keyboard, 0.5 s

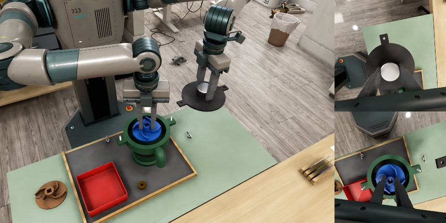R -36 608 531, 0 100 0, 100 0 4, 26. L 157 567 658, 0 100 0, 45 0 -90, 54. Base. Camera 781, 4 72 70, 100 -5 0

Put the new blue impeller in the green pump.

R> a1 f11 x9 L> x10
